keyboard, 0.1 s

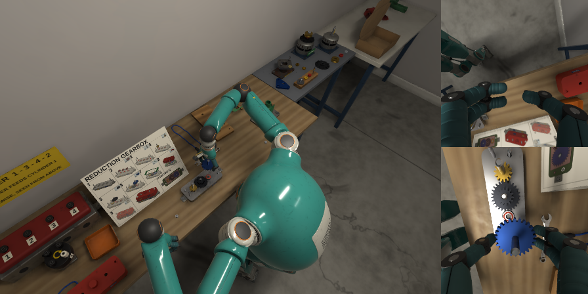R -37 1082 679, 0 100 -1, -67 0 74, 60, tips 0 -39 145, 12 39 147, -12 39 147. L -190 997 244, 1 100 0, -93 1 -36, 22, tips 0 20 129, 12 -19 130, -12 -19 130. Base. Camera 1195, 2 81 59, 100 -2 0

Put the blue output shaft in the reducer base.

R> d1 f12 s6 q2 x15
